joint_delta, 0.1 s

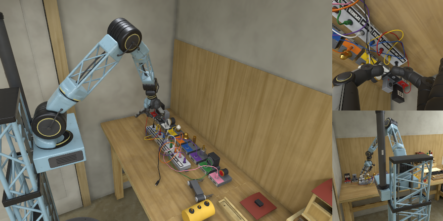R joints 7 41 34 111 -44 27 -77, 686 238 187, 18 11 -98, -69 73 -4, 16, tips 0 -21 158, 30 125 157, 0 19 160, -30 115 165. Torso joints 664. Base. Camera 112 -981 973, 42 77 -47, 89 -46 5

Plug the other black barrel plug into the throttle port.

R506503487499495579461501t500500500i500500500m500500500r500505495 B500500500
